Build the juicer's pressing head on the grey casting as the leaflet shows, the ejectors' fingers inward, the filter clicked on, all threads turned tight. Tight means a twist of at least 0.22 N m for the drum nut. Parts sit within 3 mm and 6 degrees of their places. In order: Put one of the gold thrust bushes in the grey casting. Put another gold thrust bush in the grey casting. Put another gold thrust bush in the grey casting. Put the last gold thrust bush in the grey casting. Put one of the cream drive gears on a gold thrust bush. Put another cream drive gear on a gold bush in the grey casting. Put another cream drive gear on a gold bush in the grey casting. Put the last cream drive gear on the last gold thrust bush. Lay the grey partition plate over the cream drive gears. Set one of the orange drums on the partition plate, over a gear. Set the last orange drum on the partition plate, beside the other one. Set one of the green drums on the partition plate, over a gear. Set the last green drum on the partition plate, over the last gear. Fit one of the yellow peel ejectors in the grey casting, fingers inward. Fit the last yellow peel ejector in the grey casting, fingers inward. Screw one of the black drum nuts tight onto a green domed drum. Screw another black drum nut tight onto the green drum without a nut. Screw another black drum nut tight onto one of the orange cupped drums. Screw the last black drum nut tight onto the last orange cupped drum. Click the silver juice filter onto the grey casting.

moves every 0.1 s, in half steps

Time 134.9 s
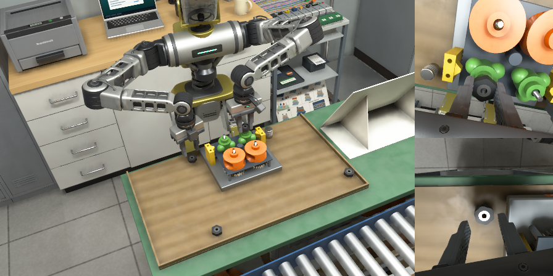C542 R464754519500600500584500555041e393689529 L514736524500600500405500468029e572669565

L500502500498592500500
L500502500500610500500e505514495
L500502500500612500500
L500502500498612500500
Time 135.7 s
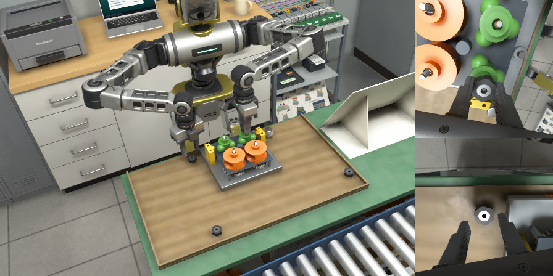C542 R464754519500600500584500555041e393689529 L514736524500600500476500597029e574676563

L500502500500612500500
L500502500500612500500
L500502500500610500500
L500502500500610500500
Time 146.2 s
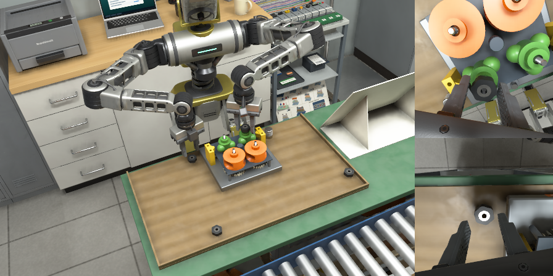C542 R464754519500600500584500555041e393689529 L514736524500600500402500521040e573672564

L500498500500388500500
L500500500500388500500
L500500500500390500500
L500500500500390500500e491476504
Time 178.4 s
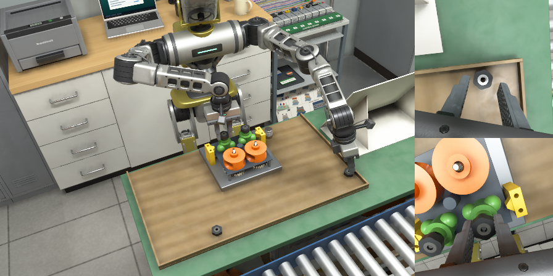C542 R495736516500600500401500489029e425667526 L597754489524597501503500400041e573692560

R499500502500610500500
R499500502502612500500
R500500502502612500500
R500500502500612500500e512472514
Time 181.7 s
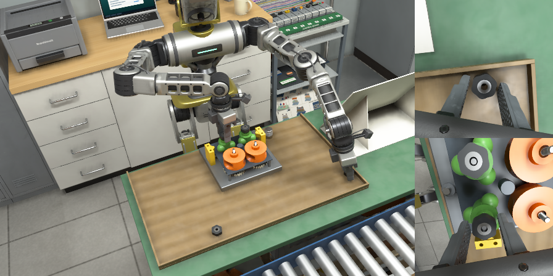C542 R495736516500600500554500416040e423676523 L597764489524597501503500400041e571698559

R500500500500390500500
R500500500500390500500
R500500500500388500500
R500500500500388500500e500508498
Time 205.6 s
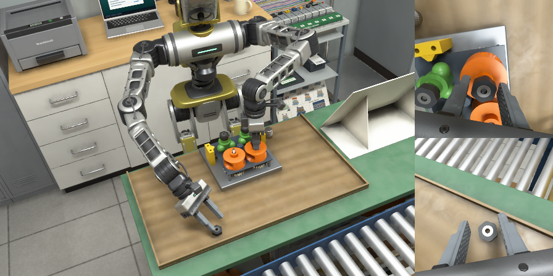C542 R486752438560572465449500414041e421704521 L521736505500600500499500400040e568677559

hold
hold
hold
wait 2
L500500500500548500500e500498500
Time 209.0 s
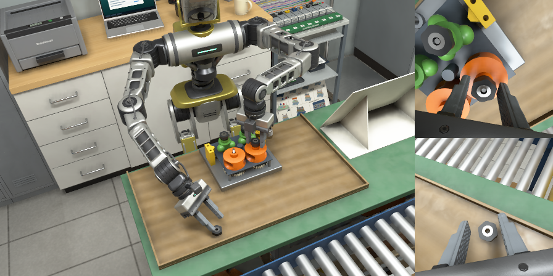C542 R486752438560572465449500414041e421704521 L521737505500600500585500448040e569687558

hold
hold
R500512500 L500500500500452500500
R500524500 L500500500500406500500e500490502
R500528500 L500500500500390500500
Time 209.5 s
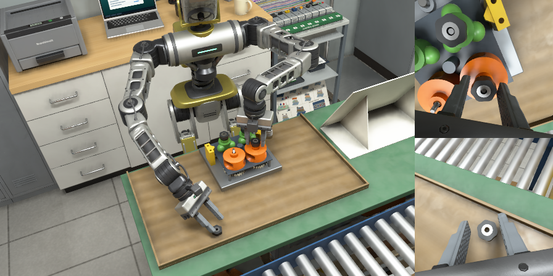C542 R486755438560572465449500414041e422706521 L521737505500600500598500480040e569687558

R500524500 L500500500500390500500
R500520500498500499500 L500500500500388500500
R502516500 L500500500500388500500
R500516500500500500500 L500500500500388500500
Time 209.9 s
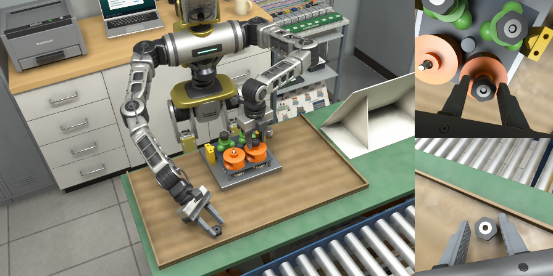C542 R486760438560571464449500414041e422708522 L521737505500600500581500559040e569686558

R500514500 L500500500500388500500
R500510500 L500500500498390500500
R500508500 L500500500498390500500
L500500500500388500500e498488500
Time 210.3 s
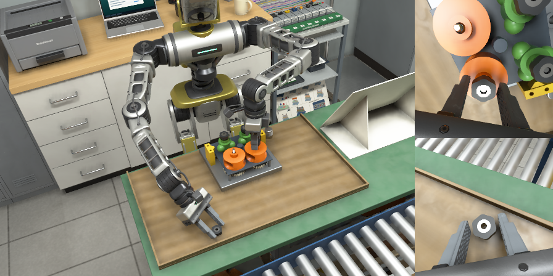C542 R486762438560572464449500414041e423710522 L521737505500600500511500599040e569685559

R500502500 L500500500500388502500
R500502498 L500498500500388500500
L500500500500388500500
L500500498500390500500
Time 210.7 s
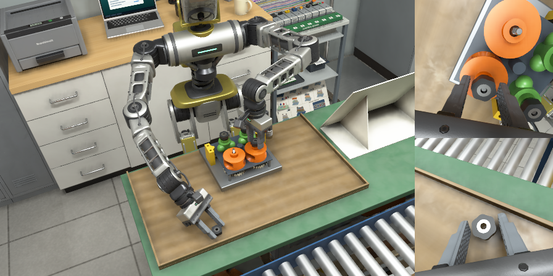C542 R486762438560572464449500414041e424710522 L521737505500600500433500574040e569683559

L500500500500390500500
L500500500500388500500
L500500500500388500500
L500500500500388500500e499486502
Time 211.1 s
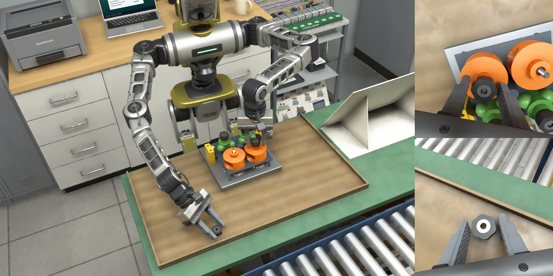C542 R486763438560572464449500414041e424710522 L521737505500600500400500500040e569682559

L500500500500396500500
L500500500500434500500
L500500500500476500500
L500500500500496500500
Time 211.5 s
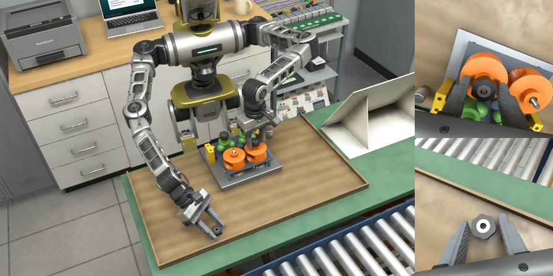C542 R486762438560572464449500414041e424710522 L521737505500600500412500452040e569680559

hold
hold
R500500500500500500477 L500500500500500500478
hold
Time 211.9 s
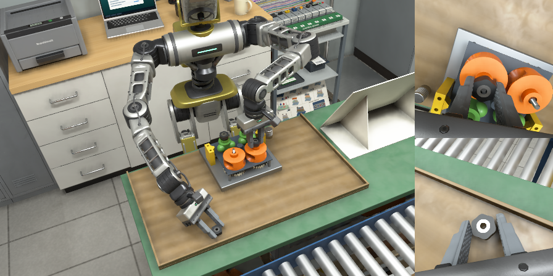C542 R486762438560572464449500414029e424710522 L521737505500600500413500451029e569680559

hold
R500500500
hold
hold
hold
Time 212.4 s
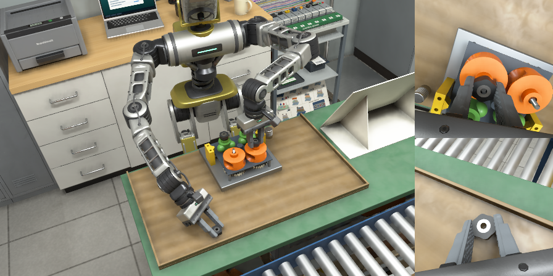C542 R486763438560572464449500414029e424710522 L521737505500600500413500451029e569680559

L500500500500548500500
L500500500500594500500
L500500500500610500500
L500500502500610500500
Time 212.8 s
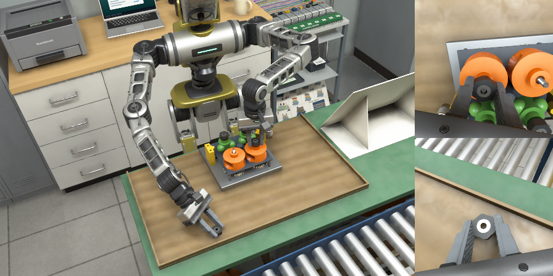C542 R486762438560572464449500414029e424710522 L521737505500600500400500504029e569681559

L500500502500610500500
L500500502500612500500
L500500500500612500500
L500500500500612500500
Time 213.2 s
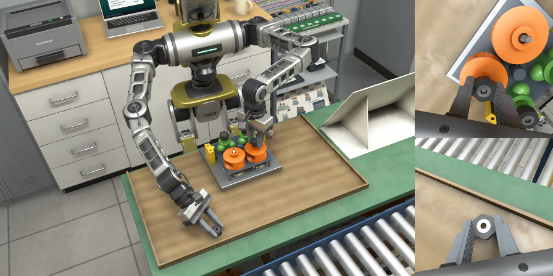C542 R486762438560572464449500414029e424710522 L521737505500600500436500577029e569683559

L500500500500612500500
L500500500500612500500
L500500500500612500500e500502500
L502500500500612500500
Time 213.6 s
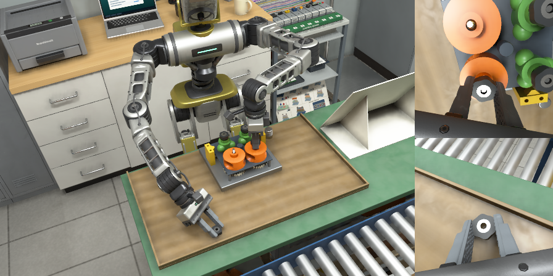C542 R486762438560572464449500414029e424710522 L521737505500600500514500599029e569685558

L500500500500610500500
L500500500500610500500
L500500500500612500500
L500500500500608500500
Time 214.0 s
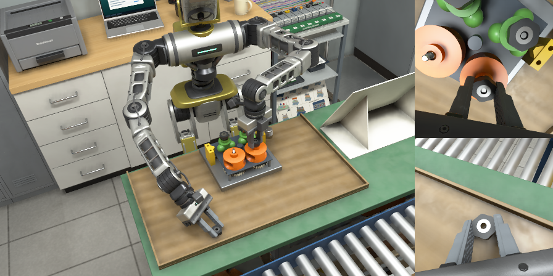C542 R486762438560572464449500414029e424710522 L521737505500600500583500556029e569686558

L500500500500582500500
L500500500500554500500
L500500500500542500500
L500500500500540500500
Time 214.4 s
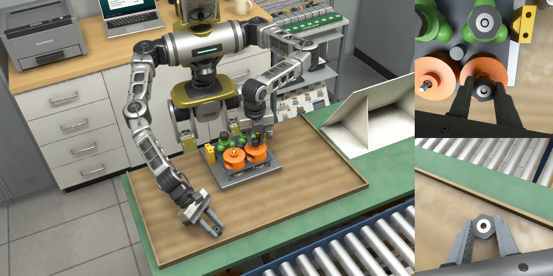C542 R486762438560572464449500414029e424710522 L521737505500600500599500512029e569687558

L500500500500540500500
L500500500500538500500
L500500500500526500500
hold
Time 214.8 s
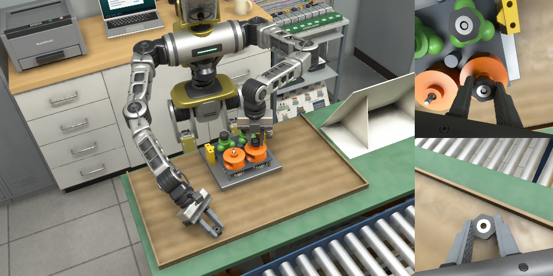C542 R486762438560572464449500414029e424710522 L521737505500600500599500488029e569687558

hold
L500500500500502500512
hold
hold
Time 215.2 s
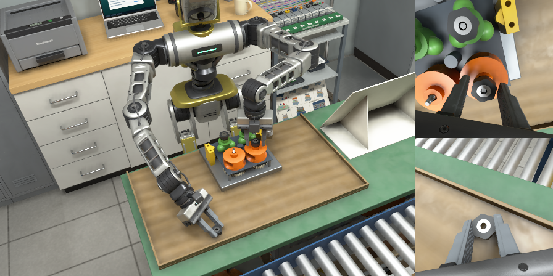C542 R486762438560572464449500414029e424710522 L521737505500600500599500487041e569687558

hold
hold
hold
R500478502500498500500 L500476500
R502456508500494500500 L500454502
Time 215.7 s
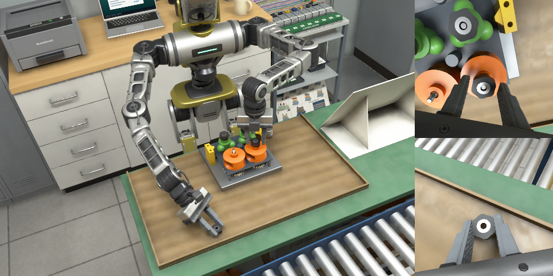C542 R486759438560572465450500414029e423709522 L521733505500600500599500486041e569686558

R507442529500480500500 L506452515498496500500
R516438554500466500500 L512468532500488500500e525478518
R523434575500450500500 L526492562500476500500
R525438591500440500500 L535514590500468500500
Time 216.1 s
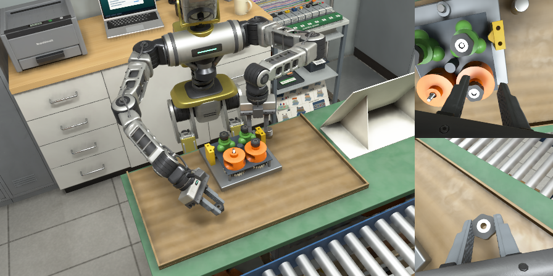C542 R490746450568572483476499403029e416703521 L525729515500600499600500499041e575682562

R526442596502436500500 L541534605500462500500
R527446598502434500500 L542546607502460500500
R529450598502434500500 L541554603502462501500
R529454598500434500500 L538558594502466501500
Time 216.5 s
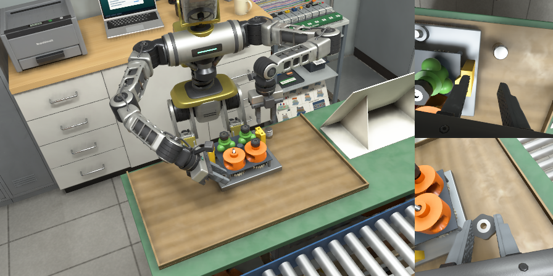C542 R495735471568572517524500403029e416699521 L534739537500600499596500527041e591687576

R527458598500432500500 L527552567502474500500
R526462596500434500500 L514546540502486500500
R525470591502438500500 L504546517502494500500e512514514
R523476583502444501500 L503546503500498500500
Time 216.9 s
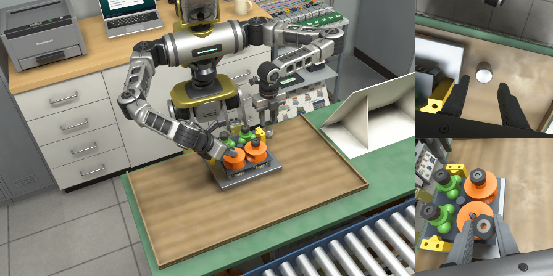C542 R501727491553572545565500424029e423696520 L536749545500600500593500536041e597691584

R518486562502458501500 L500528500
R510496541500472500500 L500510500
R503502520500486498500
R501502506
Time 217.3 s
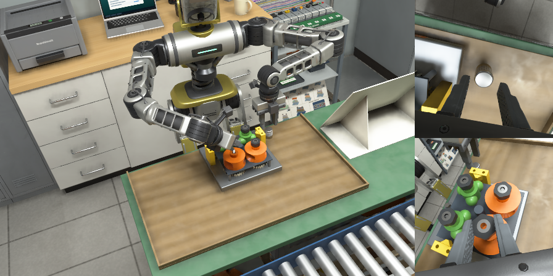C542 R503726499544572554578500437029e429696520 L537752545500600500593500536041e597693584

hold
hold
R500512500
R500524500
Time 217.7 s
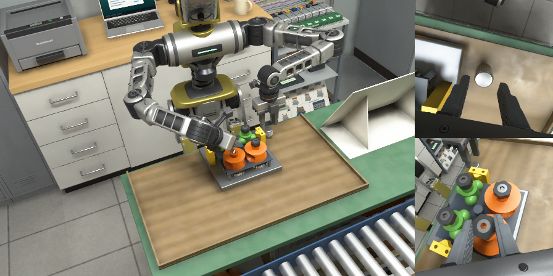C542 R503728499544572554578500437029e429696520 L537752545500600500593500536041e597693584

R500528498500500502500
R500526498
R502520500
R500518500
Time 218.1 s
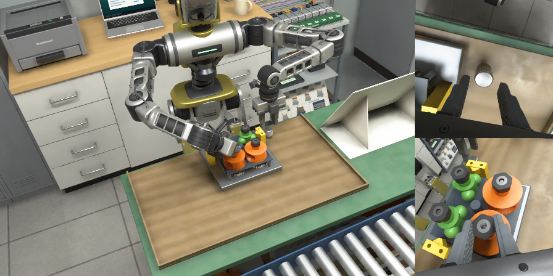C542 R503733499543572554578500437029e429699520 L537752545500600500593500536041e597693584

R500512500
hold
R500502500
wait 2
R500502500500500500517
hold
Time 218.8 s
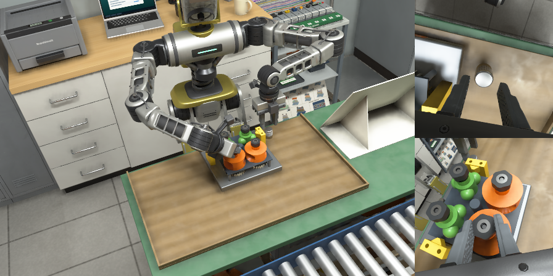C542 R503734499543572554578500437030e429700520 L537752545500600500593500536041e597693584

hold
hold
R500500500495492503500
R498500499486478510500
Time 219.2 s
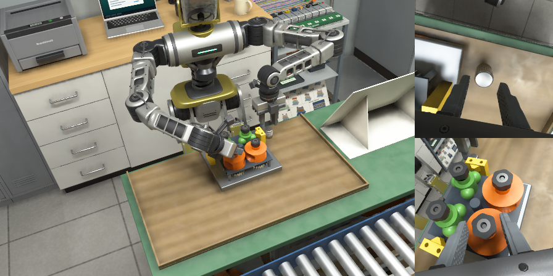C542 R503734499542573554579500439046e430699520 L536752545500600500593500536041e597693584

R498500500479466514500
R498502500473460515500
R498504499469456514500
R498502499468454512500
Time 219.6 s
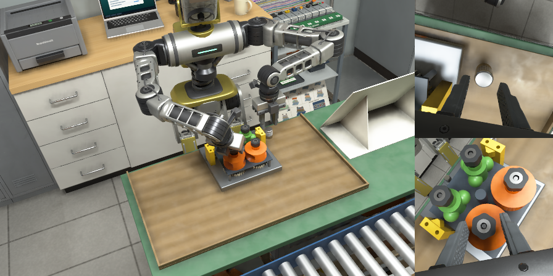C542 R502735499518586547593500464046e439693521 L537752545500600500593500536041e597693584

R500502498467452508500
R498502499464448505500
R497502497459446502500
R497502497456444499500
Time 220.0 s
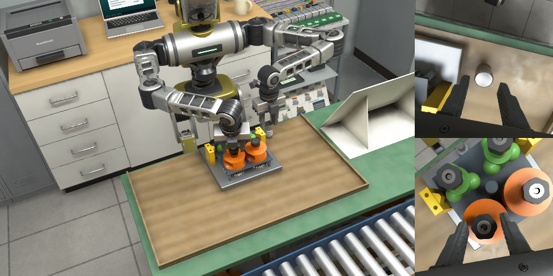C542 R502735498500597525600499502046e441688522 L537752545500600500593500536041e597693584

R499502496460446496500
R500502498469456493500
R500500498480470493500
R500500500
